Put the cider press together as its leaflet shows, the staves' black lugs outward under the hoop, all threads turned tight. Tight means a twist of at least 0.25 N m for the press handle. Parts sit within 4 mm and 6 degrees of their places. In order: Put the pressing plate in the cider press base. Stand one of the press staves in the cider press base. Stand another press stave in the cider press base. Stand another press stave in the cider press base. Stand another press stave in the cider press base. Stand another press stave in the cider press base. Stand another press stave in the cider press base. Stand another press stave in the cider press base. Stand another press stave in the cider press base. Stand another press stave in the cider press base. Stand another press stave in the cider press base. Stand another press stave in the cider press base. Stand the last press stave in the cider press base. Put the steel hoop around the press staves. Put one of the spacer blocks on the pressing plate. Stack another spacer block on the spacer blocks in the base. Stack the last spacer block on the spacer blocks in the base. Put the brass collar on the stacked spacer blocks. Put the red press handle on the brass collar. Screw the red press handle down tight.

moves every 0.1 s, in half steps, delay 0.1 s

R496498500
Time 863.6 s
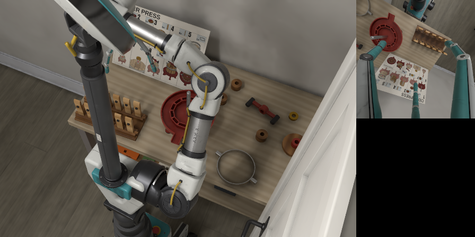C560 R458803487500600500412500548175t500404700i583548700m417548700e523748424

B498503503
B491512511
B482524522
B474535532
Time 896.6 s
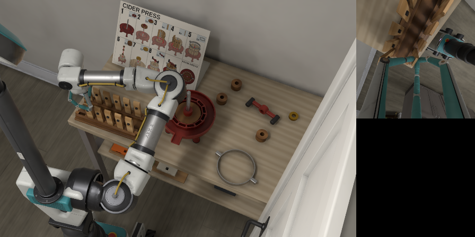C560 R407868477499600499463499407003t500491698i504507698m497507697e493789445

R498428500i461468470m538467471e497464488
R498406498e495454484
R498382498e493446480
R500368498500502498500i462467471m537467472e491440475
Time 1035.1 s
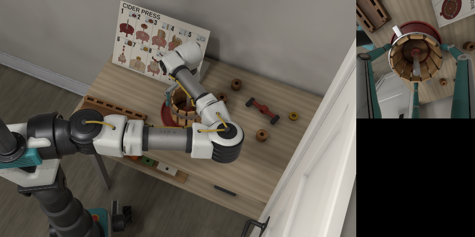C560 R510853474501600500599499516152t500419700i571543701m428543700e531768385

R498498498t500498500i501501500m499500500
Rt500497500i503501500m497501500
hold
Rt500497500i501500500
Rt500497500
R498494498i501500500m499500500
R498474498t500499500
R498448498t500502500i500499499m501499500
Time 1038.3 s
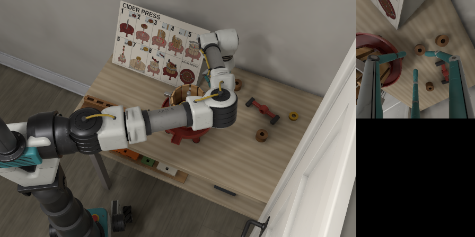C560 R545869501500600500599500489061t500463699i532518700m468519700e529767413

R514560509502506500500
R512552507
R506534504
hold
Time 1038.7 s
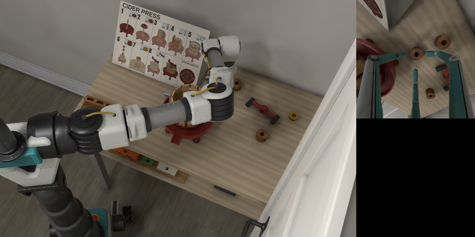C560 R547880503500600500599500486061t500463699i532518700m468519700e527769419

hold
hold
R496496496500502500500
hold
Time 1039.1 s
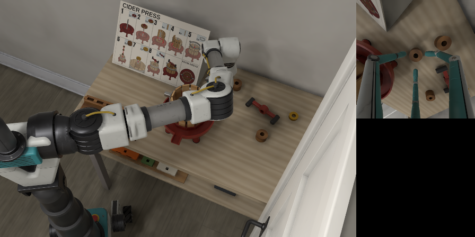C560 R548881503500600500599500486061t500463699i532518700m468519700e527769420

hold
hold
R498496496
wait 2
R498512496e495500518
R500530496
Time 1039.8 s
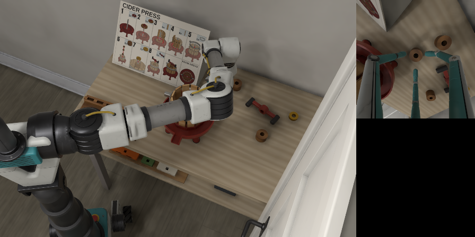C560 R548881503500600500599500485061t500463699i532518700m468519700e527769420

R500544498
R498548498
R498542496
R498532496t500502500i497499500m503499500
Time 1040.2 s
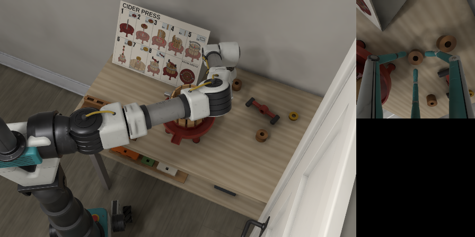C560 R548889503500600500599500485061t500463699i532518700m468519700e526770424

R496518496t500508500i495498500m507496500
Rt500510500i495497500m504497500
Rt500505500i495497500m505497500
Ri498499500m502499500
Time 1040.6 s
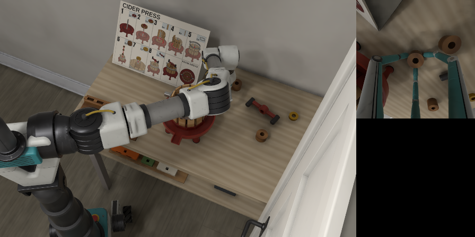C560 R548892503500600500599500485048t500472699i527516700m473516700e525771426

Rt500509498i488493497m513493497
Rt500519495i476486492m524486492
Rt500525492i469482488m530482488
R498492496t500519494i476485491m524485491
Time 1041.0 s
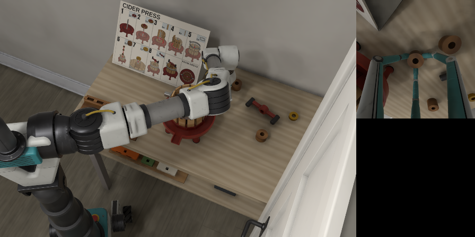C560 R548892503500600500599500485040t500474699i523514699m478514699e525771426

R498470498t500515496i481488494m519488494
R496440498t500512497i485489495m516489495
R492402494t500510498i486490496m514490496
R487374487t500509498i488491496m512491496
